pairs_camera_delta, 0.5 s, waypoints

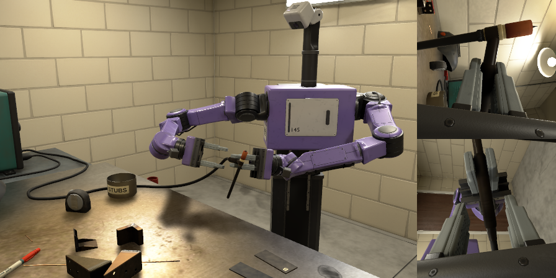R 42 60 1210, 94 19 -29, -20 98 -3, 45. L 83 67 1152, -88 -11 -46, 12 -99 2, 17. Camera 479, -1 -98 -22

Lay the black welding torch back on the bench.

R: position x=+25 y=+4 z=-5 rotation rx=-0.6 ry=+2.0 rz=+0.3 | L: position x=+0 y=+0 z=+0 rotation rx=+0.0 ry=+0.1 rz=-0.1 grip=-17
